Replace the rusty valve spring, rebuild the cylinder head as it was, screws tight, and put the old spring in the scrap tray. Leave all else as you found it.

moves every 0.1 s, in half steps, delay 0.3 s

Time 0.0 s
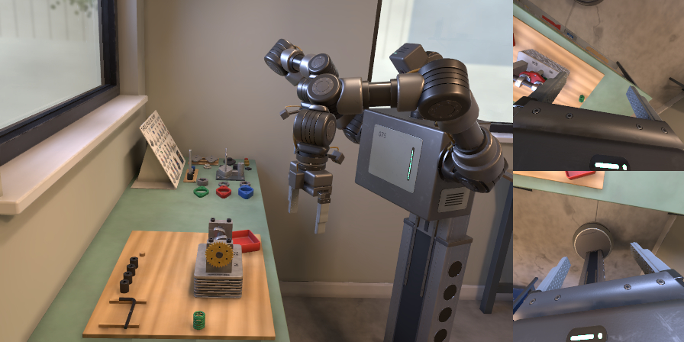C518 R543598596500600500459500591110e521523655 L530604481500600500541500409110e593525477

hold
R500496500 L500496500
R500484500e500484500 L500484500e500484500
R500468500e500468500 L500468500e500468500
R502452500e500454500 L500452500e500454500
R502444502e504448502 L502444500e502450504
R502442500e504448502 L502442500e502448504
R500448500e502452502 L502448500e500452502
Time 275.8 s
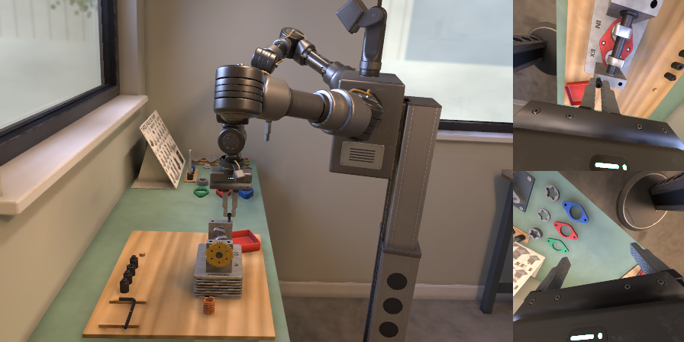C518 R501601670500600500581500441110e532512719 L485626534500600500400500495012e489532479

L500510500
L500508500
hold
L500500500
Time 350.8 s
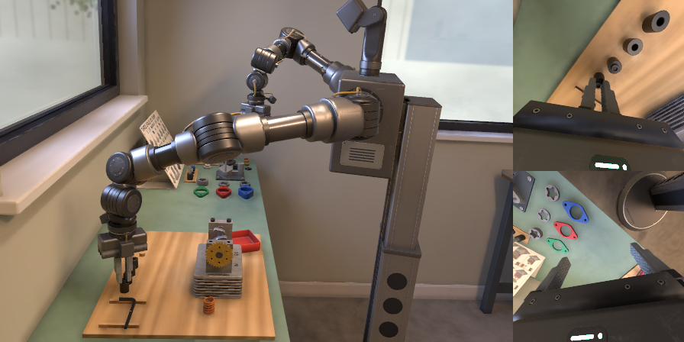C518 R501601670500600500581500441110e532512719 L421659499499600500586501551012e477562498

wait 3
L500500500
hold
hold
L500490500
L500478500
L500462500
L504450502
L516436501
L534430502
L566430502
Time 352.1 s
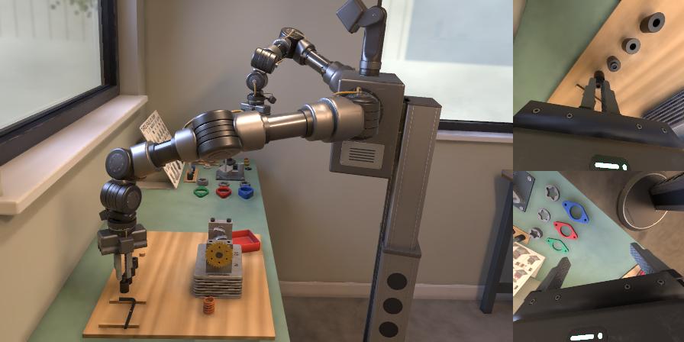C518 R501601670500600500581500441110e532512719 L421655499499600500586501551012e478560497

L596432506500500498500
L614432505
L618432508e568456414
L620434508e569452424
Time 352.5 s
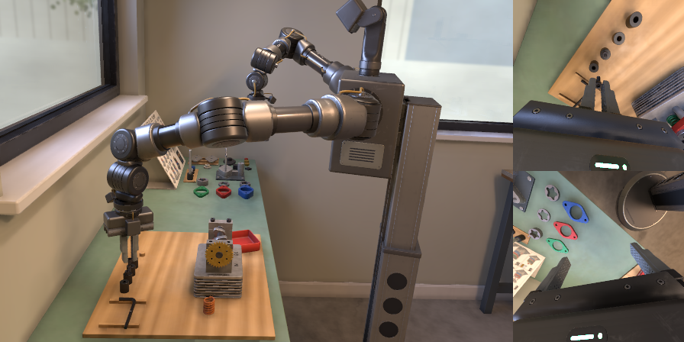C518 R500601670500600500581500441110e532512719 L426643500499600500586501551012e482550486

L620436508e568452434
L620436508e566458444
L622438508e565470448
L622450506e563480452
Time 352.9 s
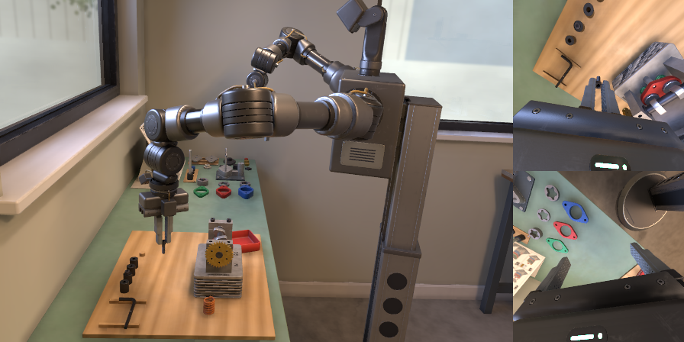C518 R501601670500600500581500441110e532512719 L449630501499600499586501551012e496541468

L620468506e559486458
L596490504
L568508504
L534518504
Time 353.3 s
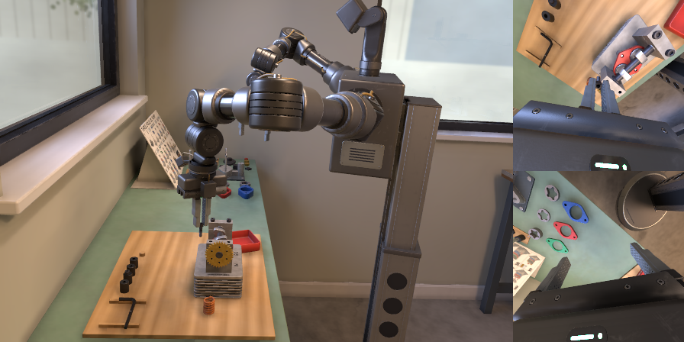C518 R501601670500600500581500441110e532512719 L471618502499600500586501551012e509535457

L512518503
L500512500
hold
hold
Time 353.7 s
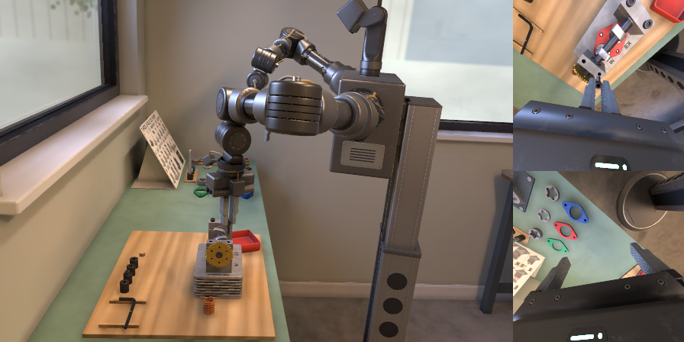C518 R501601670500600500581500441110e532512719 L486618503499600500586501551012e515535453

hold
hold
hold
hold
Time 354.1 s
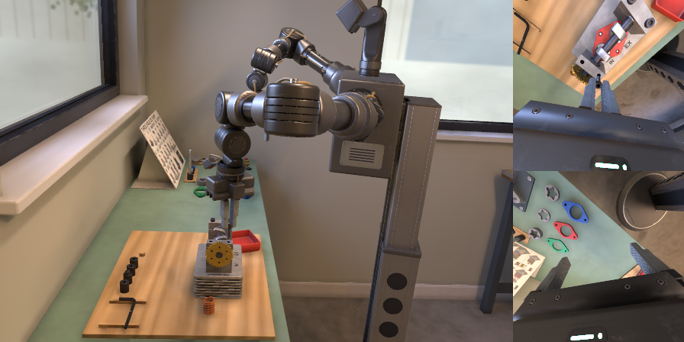C518 R501601670500600500581500441110e532512719 L486619503500600500586500551012e515536453

hold
hold
hold
L500500502
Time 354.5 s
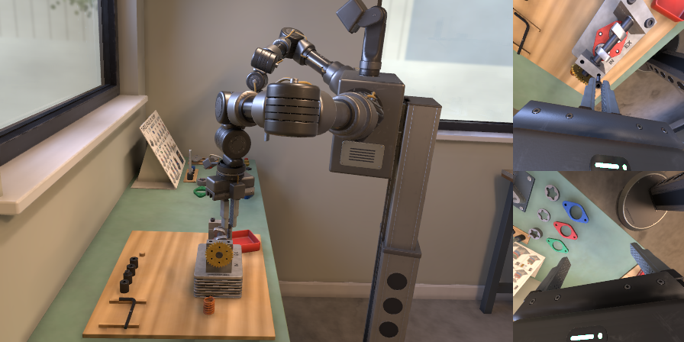C518 R501601670500600500581500441110e532512719 L486619503500600500586500551012e515536453

L500504502
L500508502
L500510500
L500510500
L500510500
L500512500
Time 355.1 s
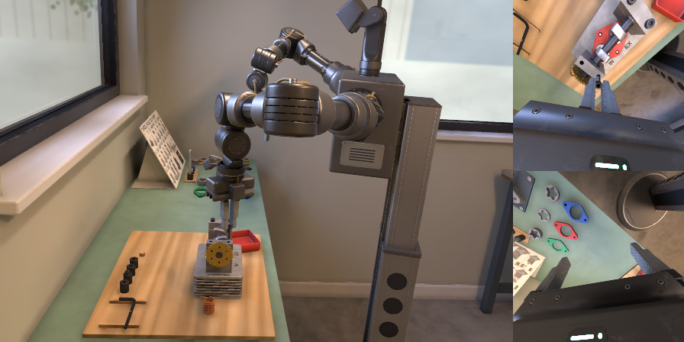C518 R501601670500600500581500441110e532512719 L486620504500600500586500551012e514536453

L500512500
L500510500
L502510500
L500510500
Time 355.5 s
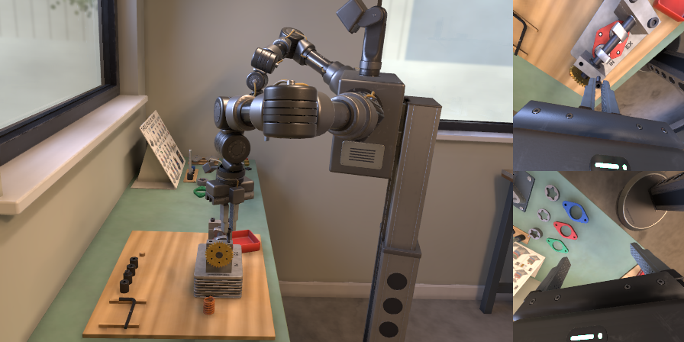C518 R501601670500600500581500441110e532512719 L486623503500600500586500551012e514537454

L500512500
L500510500
L500510500
L500510500
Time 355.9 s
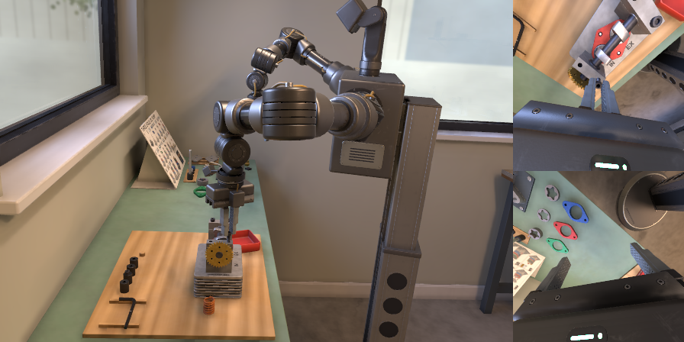C518 R501601670500600500581500441110e532512719 L486625503500600500586500551012e514538454

L500512500
L500512500
L500508500
L500504500
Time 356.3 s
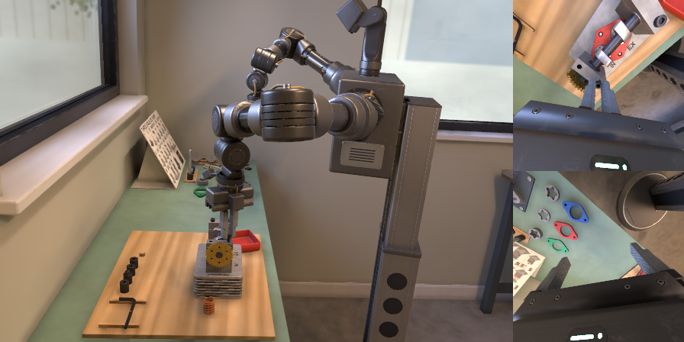C518 R501601670500600500581500441110e532512719 L486627503500600500586500551012e513538454

L500500500
hold
hold
hold
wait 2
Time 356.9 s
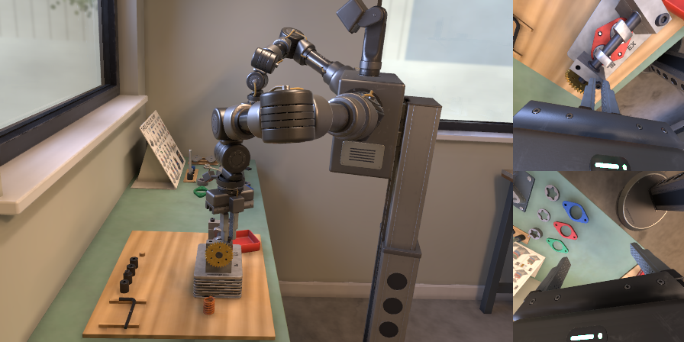C518 R501601670500600500581500441110e532512719 L486628503500600500586500551012e513539454

L500500500500500500510
L500500500500500500509
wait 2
L500498500
L500488500
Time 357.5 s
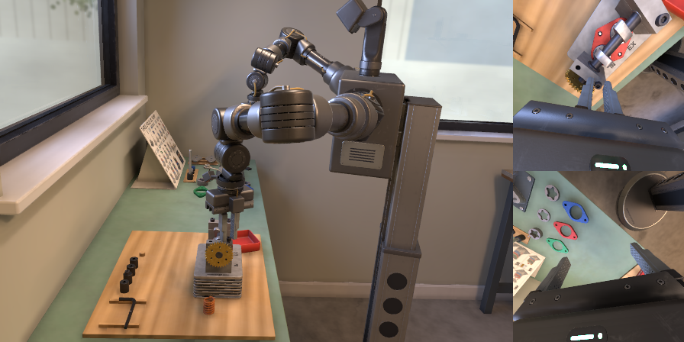C518 R501601670500600500581500441110e532512719 L486628503500600500586500551022e513539454

L496476502500496502500
L474468502500472502500
L445468506500446500500
L411482508500424500500
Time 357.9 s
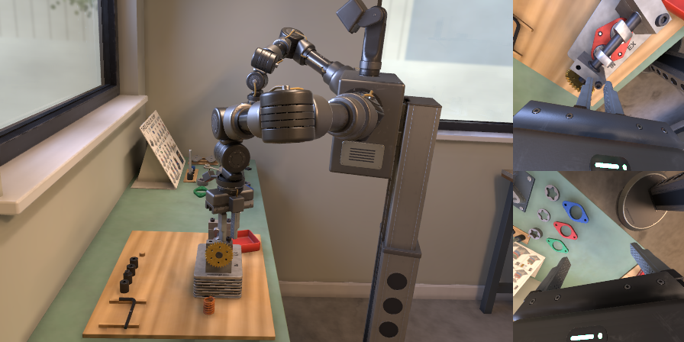C518 R501601670500600500581500441110e532512719 L486627503500600500586500551021e513539454

L387502511500412500500
L377530510500406500500e432496558
L379552510500404500500e428508565
L385566511500404502500e429524568
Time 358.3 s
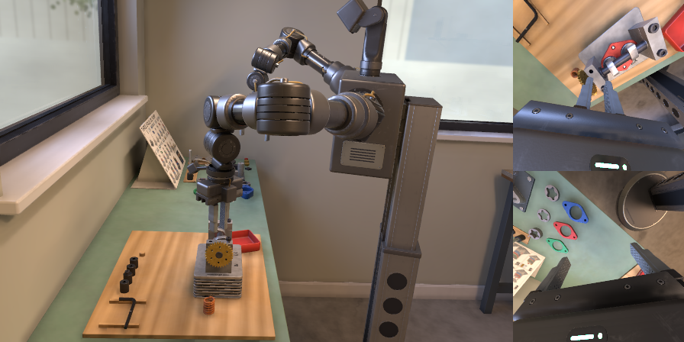C518 R501601670500600500581500441110e532512719 L477622504500600500567500574021e509536457

L385570511500404502500e429540574
L387572509500404502500e433546578
L385572509500404502500
L389570509500406502500
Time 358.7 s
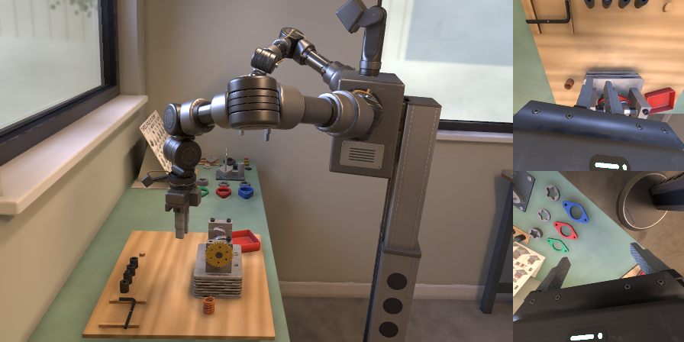C518 R500601670500600500581500441110e532512719 L454630506501600500510500600021e495537469

L395568509500412502500
L421562507500426502500
L448554505498442502500
L476538500498466502500
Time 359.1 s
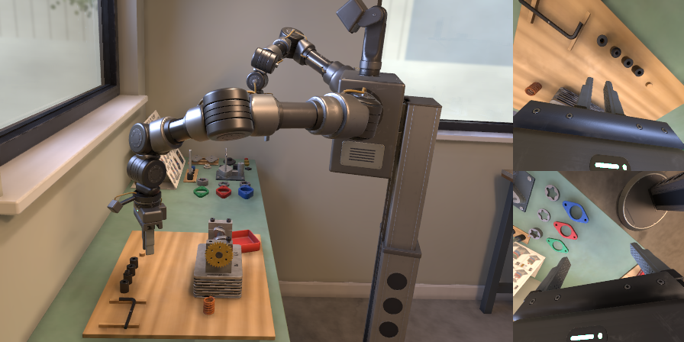C518 R501601670500600500581500441110e532512719 L432643508501600500449500586021e482547486

L492524499
L500512498
hold
hold
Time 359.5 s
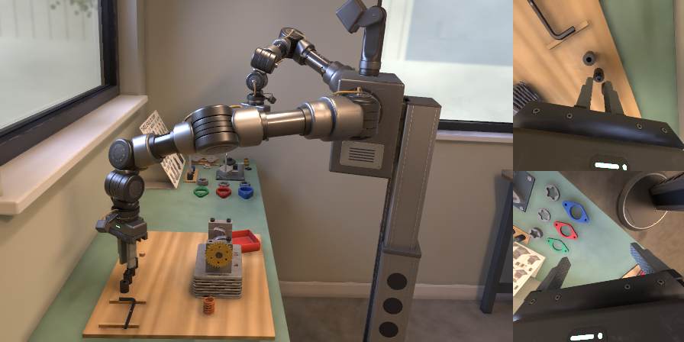C518 R500601670500600500581500441110e532512719 L420654509501600500419501558021e476559501

hold
hold
hold
L500498500
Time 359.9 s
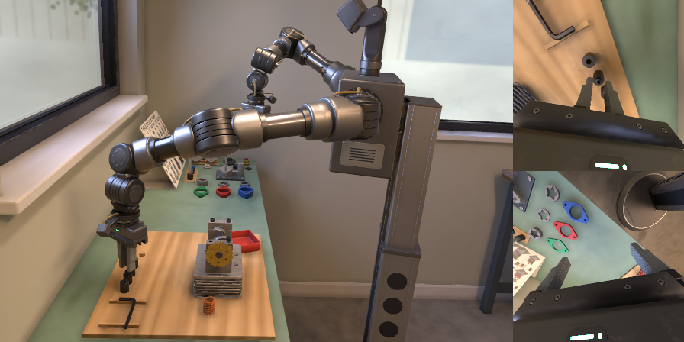C518 R501601670500600500581500441110e532512719 L420656509500600500418500558021e476560501

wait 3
L500508500
L500514500
L500518500
L500514502
L500510500
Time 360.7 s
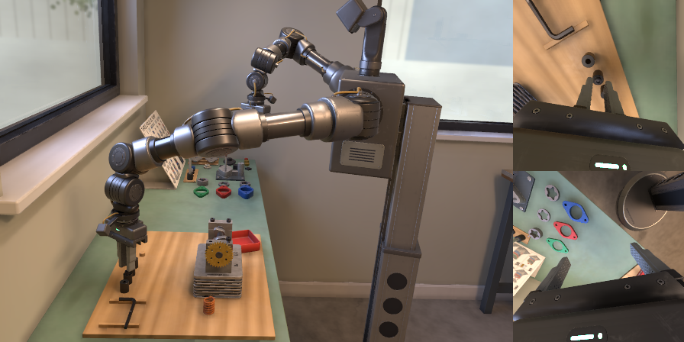C518 R501601670500600500581500441110e532512719 L420656509500600500418500558021e476560501

L500506500
hold
hold
hold
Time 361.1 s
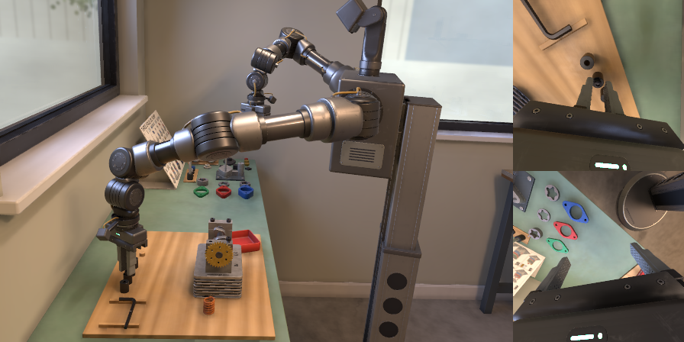C518 R501601670500600500581500441110e532512719 L420659509500600500418500558021e476562503

L502500500500500500479
hold
hold
hold
hold
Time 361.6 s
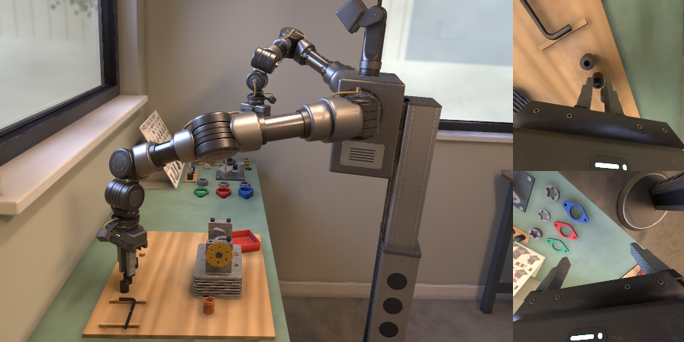C518 R501601670500600500581500441110e532512719 L420659509500600500418500558014e476562503

hold
L500488500
L500476500
L500460500
L502450500500496500500
L512438499500470500500
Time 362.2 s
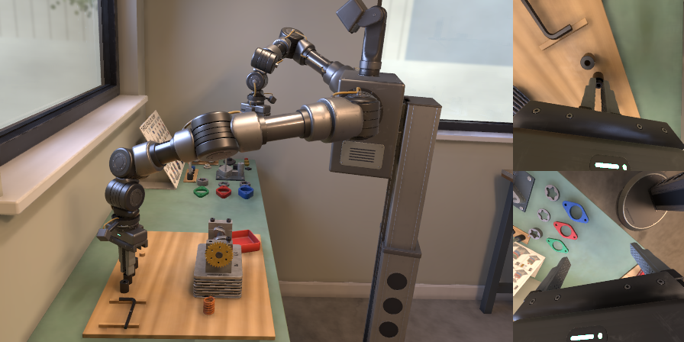C518 R501601670500600500581500441110e532512719 L420658509500600500418500558012e476562502

L530432496502442500500
L557432492502416500500e538456414
L581434489500404500500e548452405
L597436488500398498500e554438409
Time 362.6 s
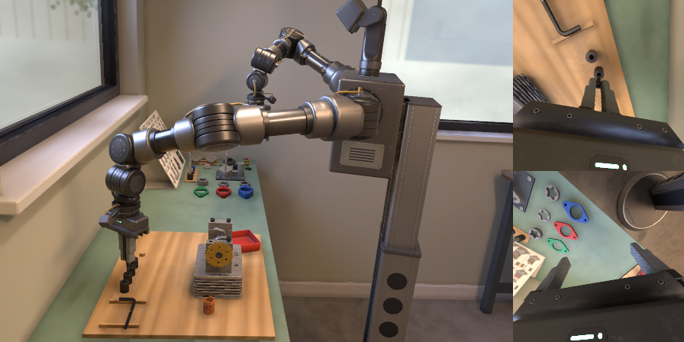C518 R500601670500600500581500441110e532512719 L421648509499600500412500548012e477556498

L603436489502398498500e557442418
L603436489502398498500e561442424
L603440489502398498500e560452434
L601440488502398498500e562456440
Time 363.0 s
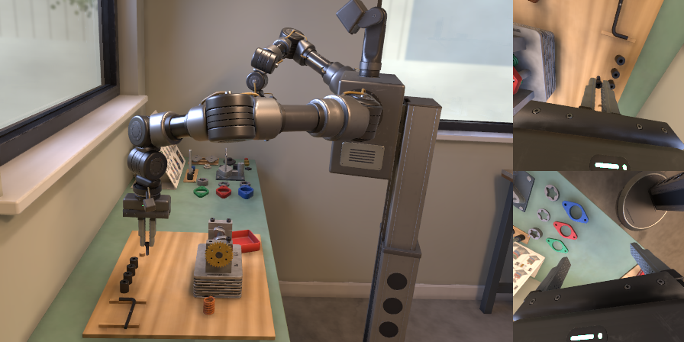C518 R501601670500600500581500441110e532512719 L437635507499600500401499486012e485547481

L603440487502396496500e564460444
L605444487500398496500e564472446
L599452488500404498500e559480454
L579480491500416498500e546490465
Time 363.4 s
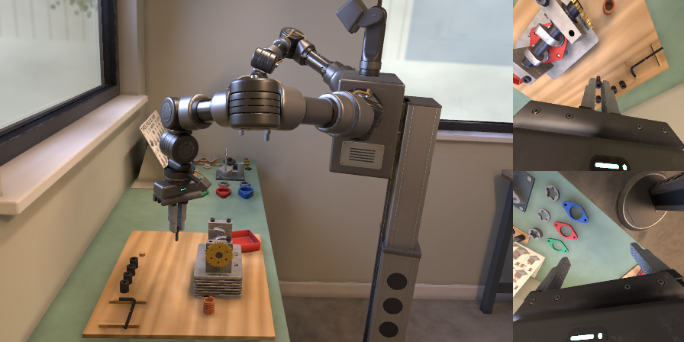C518 R501601670500600500581500441110e532512719 L456623505498600500432499427012e498537467

L552508495500432498500e528504476
L526522498500460496500e509508491
L508520499500482498500
hold
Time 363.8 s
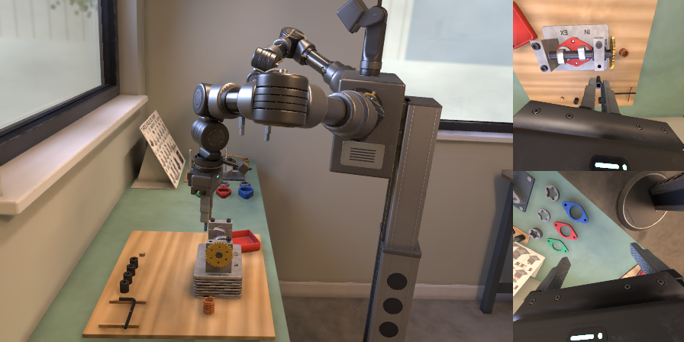C518 R501601670500600500581500441110e532512719 L473616503499600500485500401012e509532458

L500504500500500500500
hold
hold
hold
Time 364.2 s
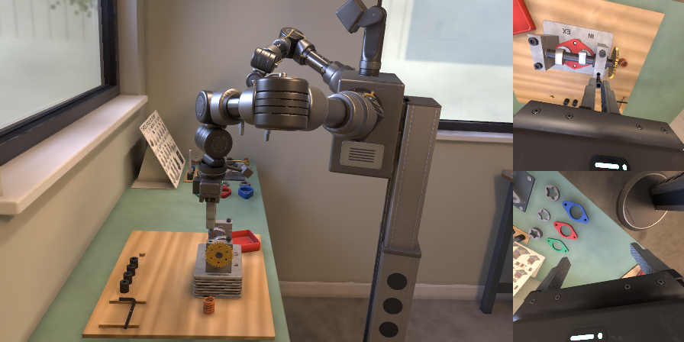C518 R500601670500600500581500441110e532512719 L475619502500600500498500400012e510534457

hold
hold
hold
hold
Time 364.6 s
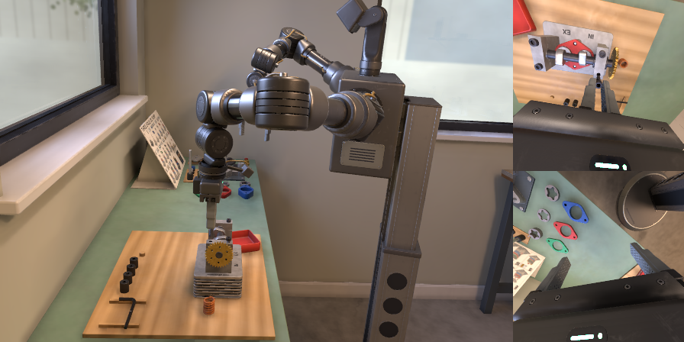C518 R501601670500600500581500441110e532512719 L475619502500600500498500400012e510534457

hold
L502502500
L502504500
L502508500
L500510500
L500510500
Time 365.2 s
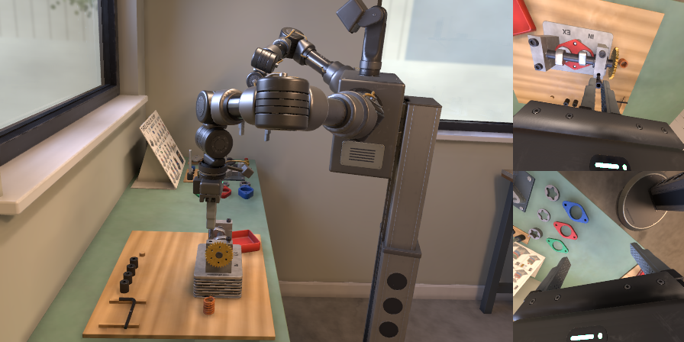C518 R501601670500600500581500441110e532512719 L475620503500600500498500400012e510534457

L500510500
L500510500
L500512500
L500512500
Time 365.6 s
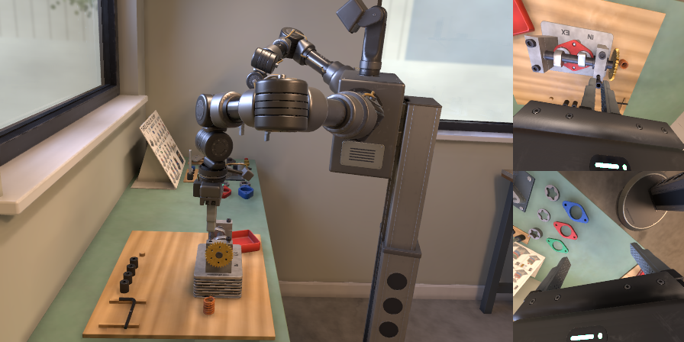C518 R501601670500600500581500441110e532512719 L475621502500600500498500400012e510535457

L500512500
L500510500
L500510500
L500510500
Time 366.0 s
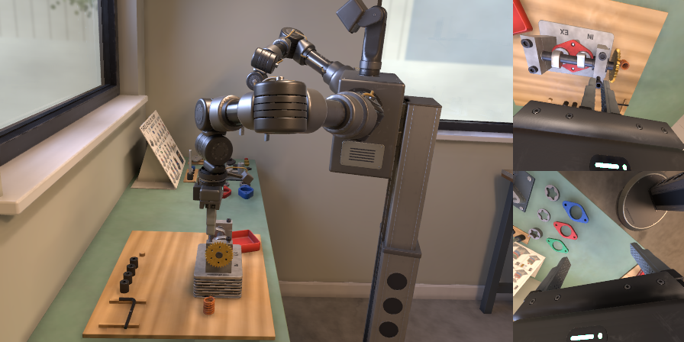C518 R501601670500600500581500441110e532512719 L475624502500600500498500400012e509536457

L502510500
L502510500
L502510500
L500512500
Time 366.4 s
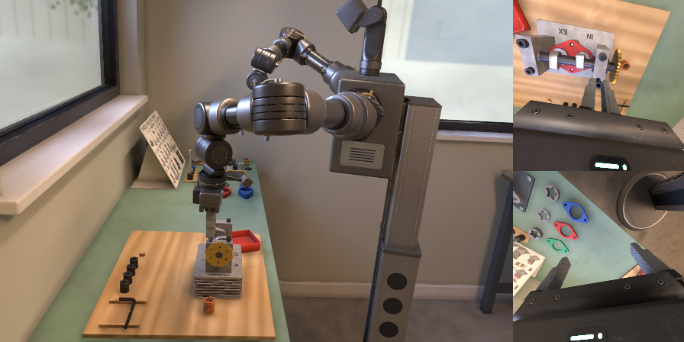C518 R501601670500600500581500441110e532512719 L475626502500600500498500400012e509536457

hold
L500504500
L500500500
hold
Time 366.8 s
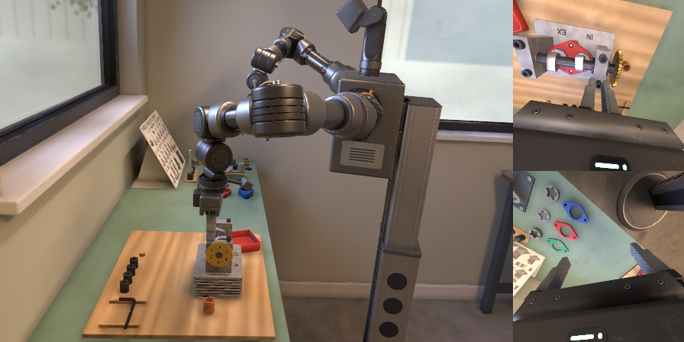C518 R501601670500600500581500441110e532512719 L475628502500600500498500400012e509537457

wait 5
L498500500500508500500
L498502500500546500500
L496502500500592500500
L496502500500620502500e498498504
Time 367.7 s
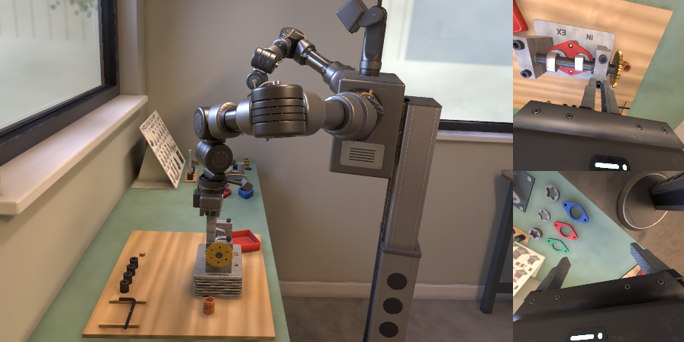C518 R501601670500600500581500441110e532512719 L475628502500600500498500400012e509538457

L496502502500626502500
L496502502500628500500
L496502502500628500500e498496502
L498502502500630500500
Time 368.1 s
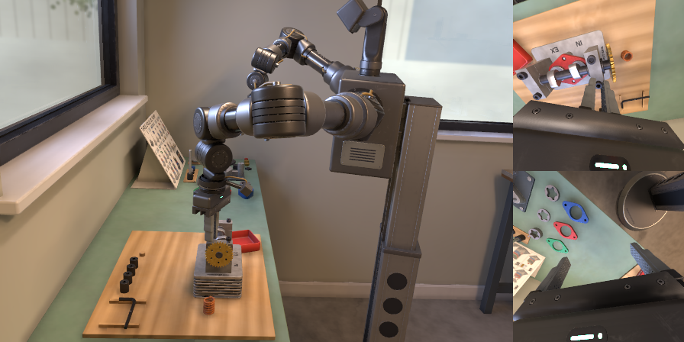C518 R501601670500600500581500441110e532512719 L475628502500600500451500413012e509538457

L498502502500628502500
L498502502500630500500e500496500
L498502502500628500500
L498502502500628500500
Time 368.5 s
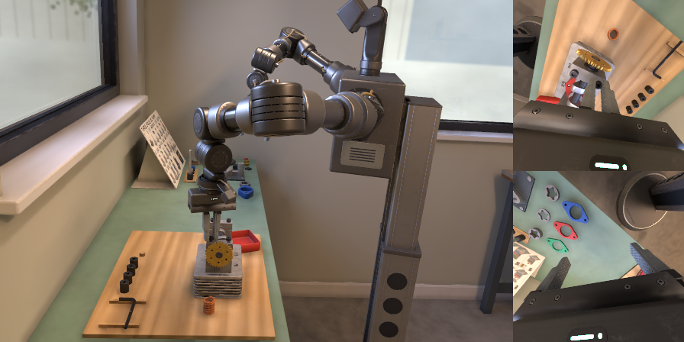C518 R501601670500600500581500441110e532512719 L475628502500600500402500479012e508537457

L498502502502628500500e500494502
L498502502502630500500
L498502502500630500500
L498502502500628500500
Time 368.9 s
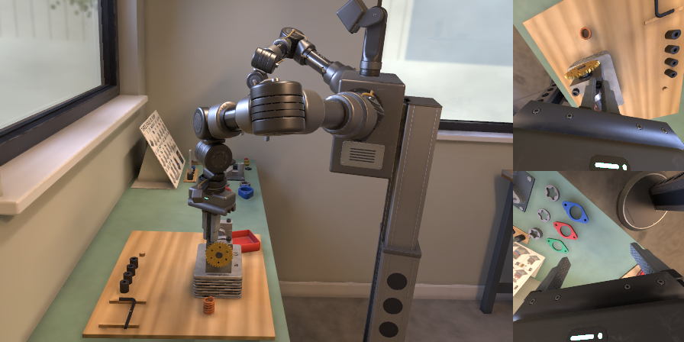C518 R501601670500600500581500441110e532512719 L475628502500600499420500560012e508537458

L500502502500628500500e500498500
L500502502500626500500e500508498
L500502500500628500500
L498502500502628500500
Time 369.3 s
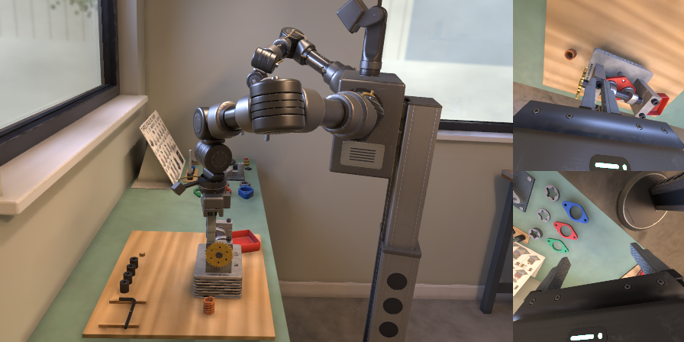C518 R501601670500600500581500441110e532512719 L475628502500600500493500600012e508536458

L498502500502628500500
L498502500500628500500e500496500
L498502500500628500500
L498502500500628500500
